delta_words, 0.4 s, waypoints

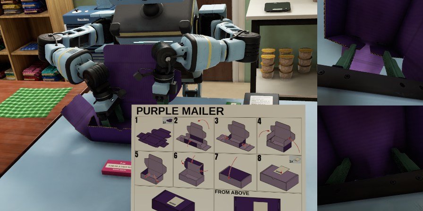R -227 679 1148, 18 98 -5, -27 0 -96, 95. L -47 609 1101, -11 99 -1, 24 4 97, 62. Base. Camera 695, -5 47 88, 99 10 0

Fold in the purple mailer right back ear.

R right 1 down 15 away 1 ccw 1 open 1 L left 1 down 17 away 3 tipaway 5 tipright 1 close 14 B500500500
